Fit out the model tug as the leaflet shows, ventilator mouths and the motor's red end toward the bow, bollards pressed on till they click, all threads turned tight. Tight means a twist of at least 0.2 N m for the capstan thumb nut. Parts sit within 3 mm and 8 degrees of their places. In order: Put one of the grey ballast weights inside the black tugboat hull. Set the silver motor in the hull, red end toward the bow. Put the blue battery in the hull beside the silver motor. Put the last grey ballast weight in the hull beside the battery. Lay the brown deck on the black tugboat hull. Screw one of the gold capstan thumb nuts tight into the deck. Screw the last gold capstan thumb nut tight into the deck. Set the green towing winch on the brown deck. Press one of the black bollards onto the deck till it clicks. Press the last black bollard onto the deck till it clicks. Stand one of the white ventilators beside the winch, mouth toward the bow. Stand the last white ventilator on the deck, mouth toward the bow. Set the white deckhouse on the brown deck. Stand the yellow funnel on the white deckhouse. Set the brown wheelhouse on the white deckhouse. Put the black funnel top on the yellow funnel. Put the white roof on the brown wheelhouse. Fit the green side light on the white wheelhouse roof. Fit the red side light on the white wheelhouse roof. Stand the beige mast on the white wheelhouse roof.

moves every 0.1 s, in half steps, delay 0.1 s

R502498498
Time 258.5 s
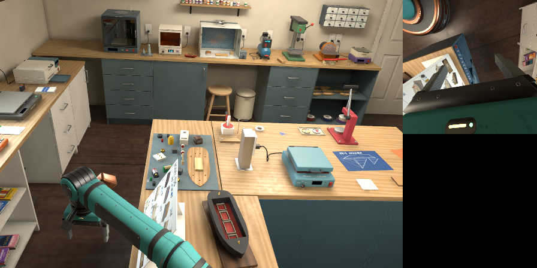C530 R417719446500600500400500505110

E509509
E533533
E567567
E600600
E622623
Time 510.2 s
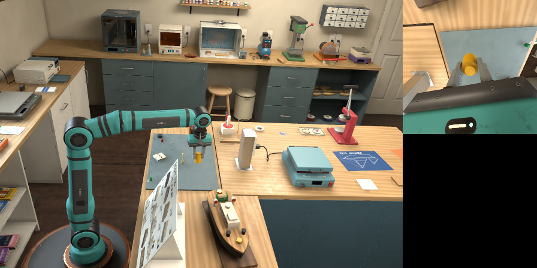C530 R514737591499600500402500479033

R564482344
R564484344
R564486344
R564488344
R564490344
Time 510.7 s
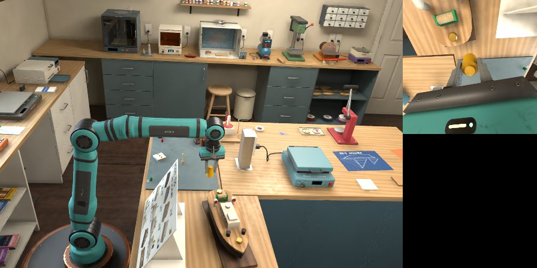C530 R526734562500600500402500479033

R566494345
R564500348
R559506361
R551512380
R537518416
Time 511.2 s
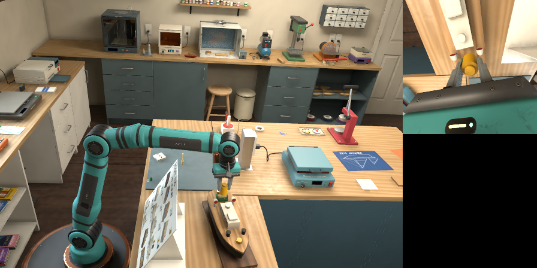C530 R540734530500600500402500479033

R522522447
R509516477
hold
hold
hold
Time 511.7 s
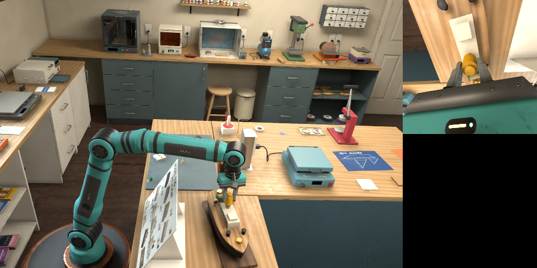C530 R544737521500600500402500479033

hold
hold
R497498503
R497500503
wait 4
R498502502
R498506502
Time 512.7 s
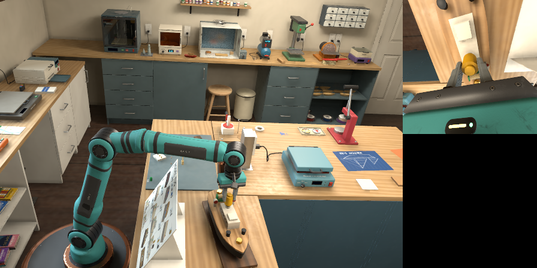C530 R544738521500600500402500479033

R498510502
R498510502
R498512502
R498512502
R498512502
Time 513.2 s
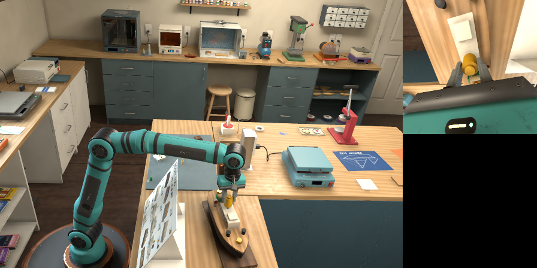C530 R544741521500600500402500479033

R498512502
R498512502
R498510502
hold
hold
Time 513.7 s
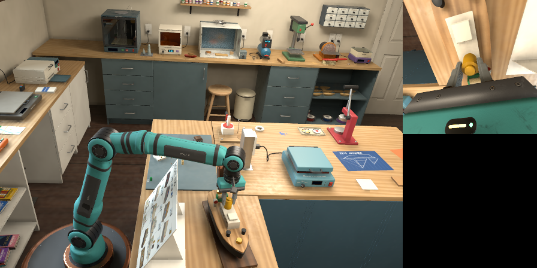C530 R543743522500600500402500479033

hold
R500500502500500500510
R500498502
hold
hold
hold
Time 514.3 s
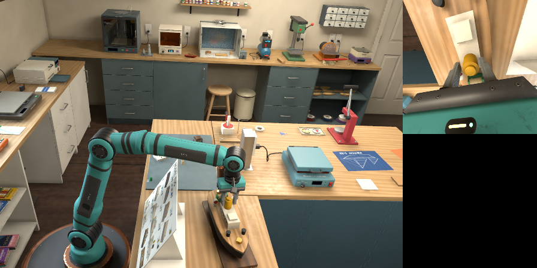C530 R544744522500600500402500479043

hold
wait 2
R498478502
R498460502
R498444502
R496444507
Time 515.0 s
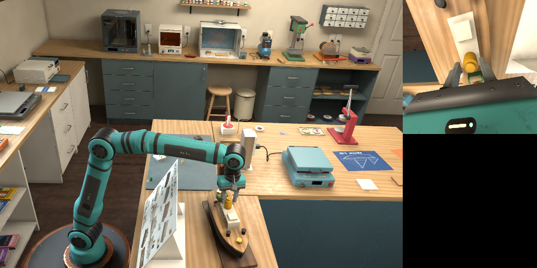C530 R544740522500600500402500479043

R494452527
R488466557
R482480594
R475492626500498500503
R473500646
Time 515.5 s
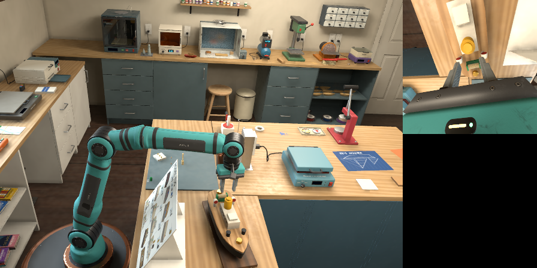C530 R541732535500600499402500479046

R472504656
R471510657500496500500
R471512659502496498504
R472516660502496498500
R470516659502496499500
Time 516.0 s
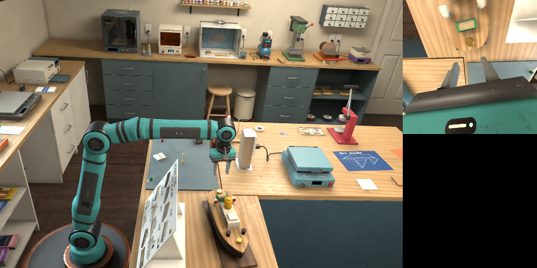C530 R536734568500600499403500477050

R470518659502496500500
R471520658502494500505
R472522658
R471522658502494501503
R472522658
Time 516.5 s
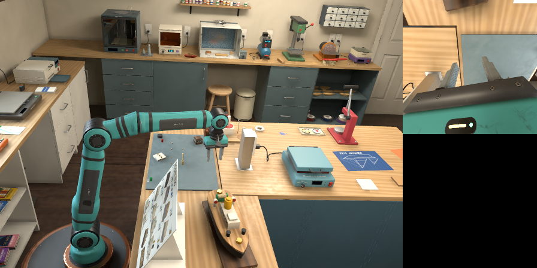C530 R531739599500600499404500474058

R471522656502494501500
R472524656
R473526657502494499503
R471526656
R472528657502496501500
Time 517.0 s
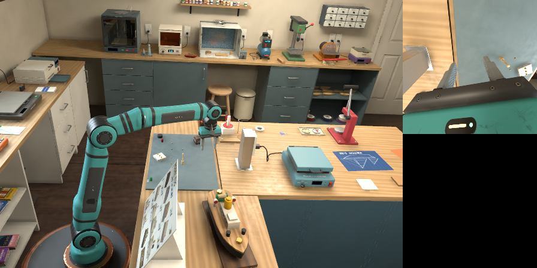C530 R525744632500600499405500470061

R472528655502496501500
R473532655502496501500
R472532655502496501500
R473534655502496501500
R473538653
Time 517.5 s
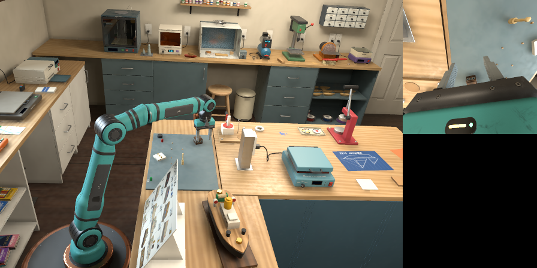C530 R519751666500600499405500467061

R473540650503496499500
R475542636
R479542618
R485540582
R490534550
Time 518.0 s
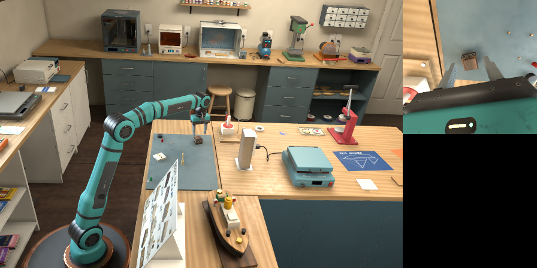C530 R514760695500600500406500465061

R495520519500500500500
hold
hold
R498498499
hold
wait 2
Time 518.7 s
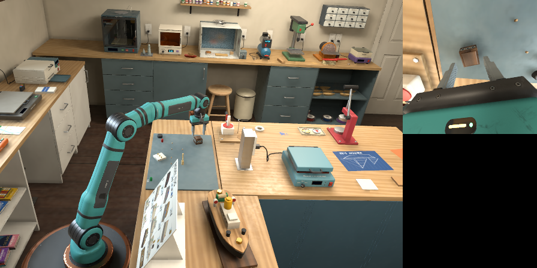C530 R513764700500600500406500465061

hold
R498496495
hold
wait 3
R499510497
R499526497
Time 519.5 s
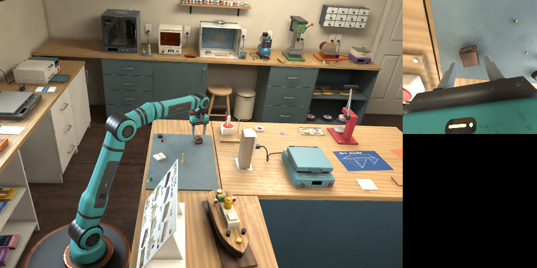C530 R513764699500600500406500465061

R499542497
R499548497
R499542497
R499530497
R499516497
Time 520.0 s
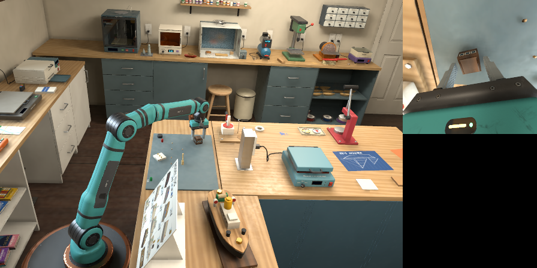C530 R514773699500600500406500465061

hold
hold
R498496499500500500479
hold
hold
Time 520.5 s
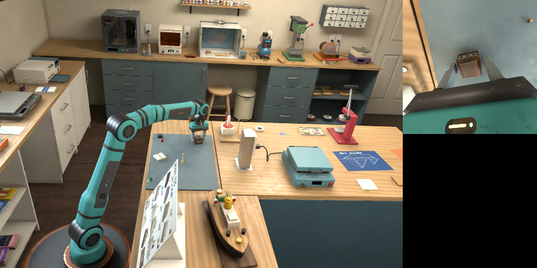C530 R514775699500600500406500465053

hold
hold
R499496497502500501495
hold
hold
hold
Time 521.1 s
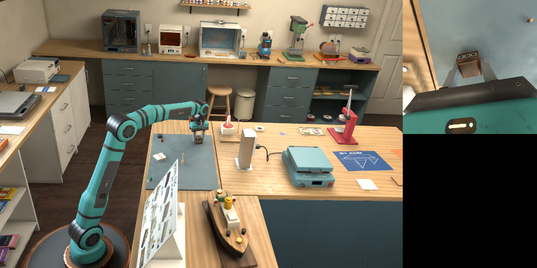C530 R514775699500600500406500465044

R496484499
R498472495
R501456479
R506450455
R512440421
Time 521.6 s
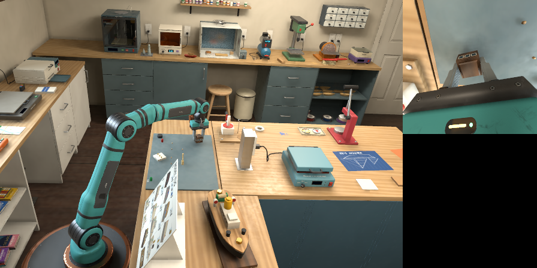C530 R514770697500600500406500465044

R516434393
R521430369498502499500
R522432359
R522436353498504499500
R525438349
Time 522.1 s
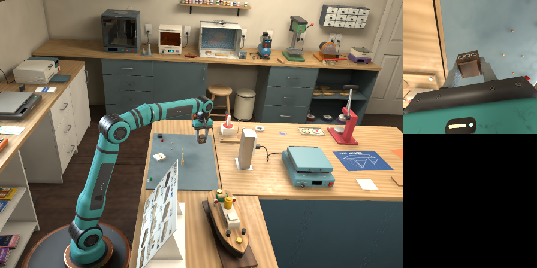C530 R518757673500600500406500466044

R523440347500504500500
R524442347
R523442347498504499500
R524446348498504499500
R524448346498504499500
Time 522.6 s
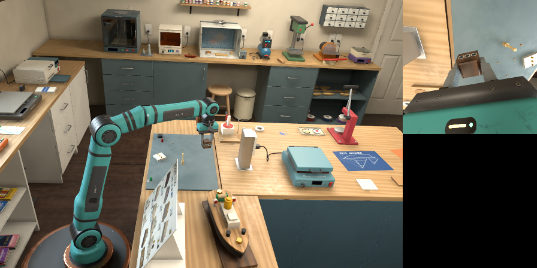C530 R524744638500600500405500469044

R526450344498504499500
R525450344498504499500
R526452345498504499500
R525456344500504500500
R525456342500504500500
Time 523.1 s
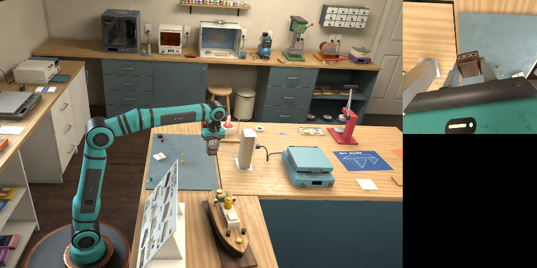C530 R530734606500600500404500472044

R525460340498506499500
R525462341
R526464341498504499500
R527466341498504499500
R527472339498504499500
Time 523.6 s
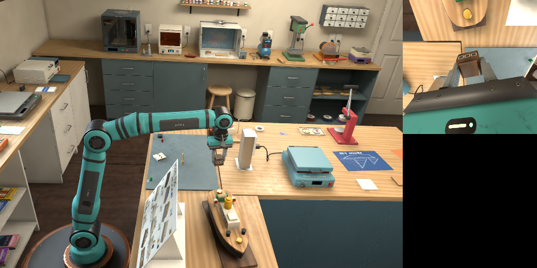C530 R535727575500600501403500474044

R528474340498504499500
R527480340498504500500
R528486340498504500500
R527494338498504500500
R526504340
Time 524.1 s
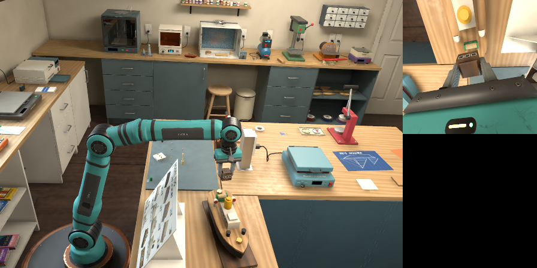C530 R541723538500600500403500477044

R527520342
R524538352498502500500
R522560378
R514576409
R510574447
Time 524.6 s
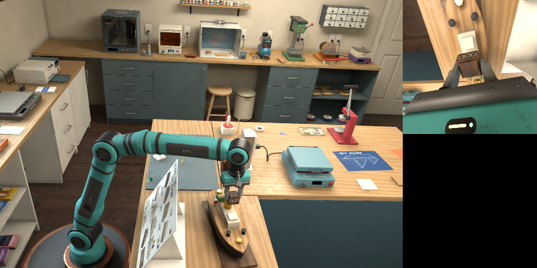C530 R546732509500600500402500479044

R504558474
R499534494
hold
hold
hold
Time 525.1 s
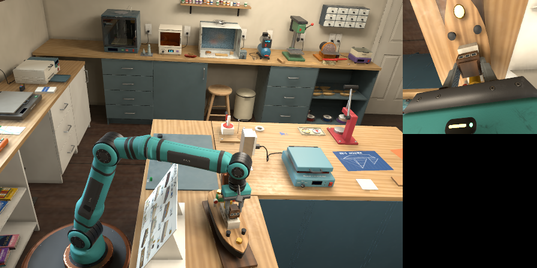C530 R547740506500600500402500479044

hold
hold
hold
R499496504
R499496506
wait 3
R498498502
R498502502
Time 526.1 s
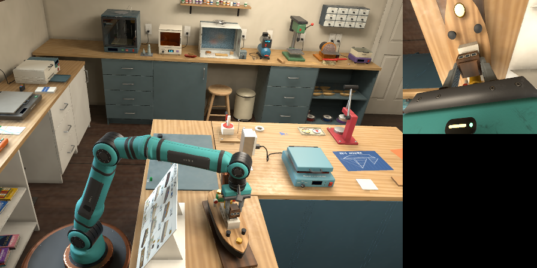C530 R547740506500600500402500479044

R498506502
R498510502
R498510502
R498512502
R498512502
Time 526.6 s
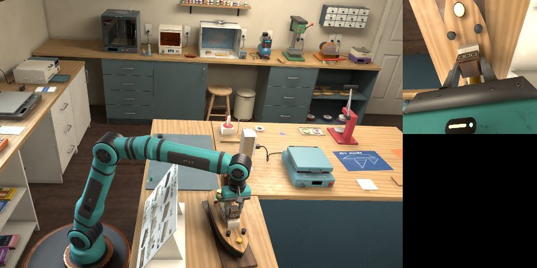C530 R547742506500600500402500479044

R498512502
R498512502
R498510502
R497508503
hold
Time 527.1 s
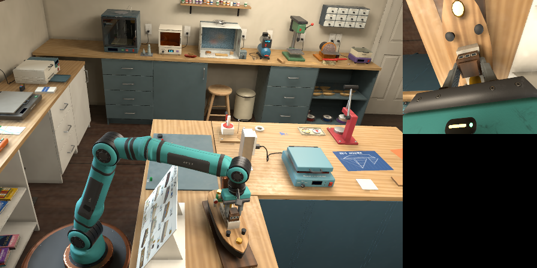C530 R547745506500600500402500479044

hold
hold
R498498502500500500510
hold
R498496502
hold
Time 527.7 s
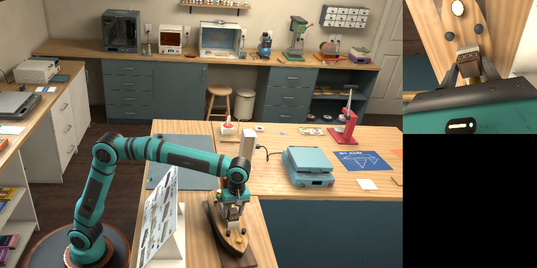C530 R547746506500600500402500479054

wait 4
R500478502
R498458502
R497438505
R493428513
R481432539
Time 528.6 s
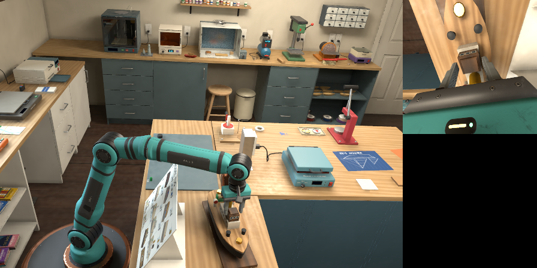C530 R547739506500600500402500479054

R466444570
R448460605
R439474630
R432488643
R431496647
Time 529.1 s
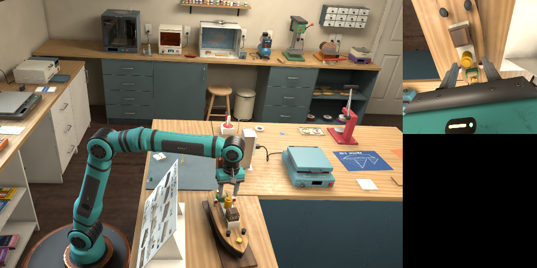C530 R538729525500600499402500479054

R429504648
R429508648
R429512648
R431514647502500500497
R431516647502500500497
